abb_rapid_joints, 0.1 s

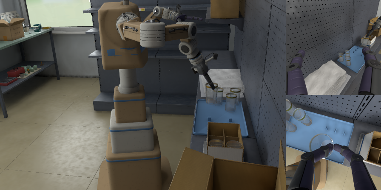R joints 108 78 -111 129 -63 -19 -132, 391 -390 224, 49 6 -87, 0 -100 -7, 0, tips 0 -7 146, 0 6 146. L joints 19 52 9 127 -55 9 160, 420 204 425, 54 -83 -13, -84 -53 -11, 126, tips 0 75 146, 0 -74 147. Torso joints 538. Base. Camera 30 -1646 723, 3 92 -38, 100 -5 -5
T_ROB_R: MoveAbsJ [108.5,77.7,-110.8,129.2,-62.8,-19.4,-131.7], vmax, fine, tool0;
T_ROB_R: g_MoveTo 0.0;
T_ROB_R: Set_thumb [0.0,-7.0,145.6];
T_ROB_R: Set_index [0.0,6.0,146.2];
T_ROB_L: MoveAbsJ [19.4,51.8,8.9,127.4,-55.4,9.3,160.4], vmax, fine, tool0;
T_ROB_L: g_MoveTo 126.1;
T_ROB_L: Set_thumb [0.0,74.6,146.0];
T_ROB_L: Set_index [0.0,-74.1,146.5];
Set_torso [537.8];
Set_base [0.0,0.0,0.0];

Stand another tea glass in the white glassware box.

T_ROB_R: MoveAbsJ [108.7,86.4,-109.1,124.9,-63.5,-16.3,-138.9], vmax, fine, tool0;
T_ROB_R: Set_thumb [0.0,15.0,133.4];
T_ROB_R: Set_index [0.0,-25.8,125.4];
T_ROB_L: MoveAbsJ [19.5,51.8,8.9,127.4,-55.4,9.2,160.5], vmax, fine, tool0;
Set_base [0.2,-0.1,0.0];
